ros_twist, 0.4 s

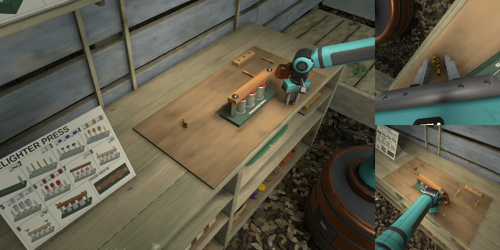R 558 12 24, 0 1 -100, 79 61 1, 33. Camera 513 1213 960, 31 -64 -70, -90 -44 0

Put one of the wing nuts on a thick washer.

twist: {linear: {x: 0.000, y: -0.001, z: 0.000}, angular: {x: 0.00, y: 0.00, z: 0.00}}
gripper: {position: 0.010}
